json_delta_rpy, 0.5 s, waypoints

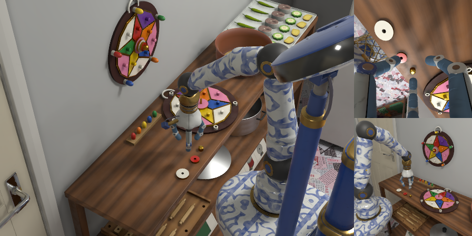R 405 28 916, 0 0 -100, 67 -74 0, 54, tips 0 -35 147, 30 18 147, -30 18 147. Base. Camera -392 997 2179, 48 -55 -68, -75 -66 0

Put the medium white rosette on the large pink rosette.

{"arm": {"position": {"x": -43.3, "y": 78.8, "z": -14.9}, "rotation": {"roll": 0.6, "pitch": 0.7, "yaw": -2.0}, "grip": 0.39, "thumb": {"thumb_x": 0.0, "thumb_y": 0.0, "thumb_z": 0.2}, "index": {"index_x": 0.4, "index_y": 0.4, "index_z": 0.1}, "middle": {"middle_x": -0.4, "middle_y": 0.4, "middle_z": 0.1}}, "base": {"forward": -0.1, "left": 0.1, "turn_left": 0.0}}
